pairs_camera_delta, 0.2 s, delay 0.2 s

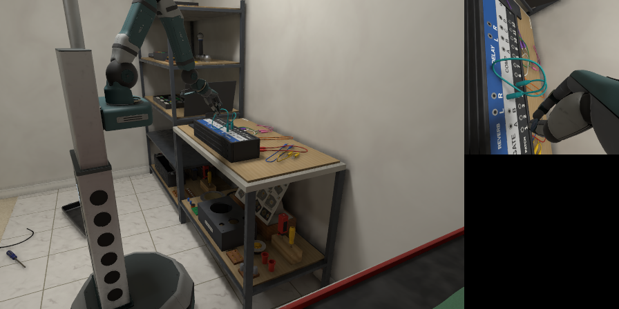R -68 -207 1489, 41 88 24, 40 -41 82, 0, tips 16 39 123, 16 55 124, 6 43 74. Base. Camera 1339, 0 -94 -35

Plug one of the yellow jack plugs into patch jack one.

position x=+95 y=+37 z=-34 rotation rx=+5.7 ry=+16.5 rz=+15.0 thumb thumb_x=+0 thumb_y=+6 thumb_z=-2 index index_x=+0 index_y=-5 index_z=-2 middle middle_x=+0 middle_y=+0 middle_z=-4
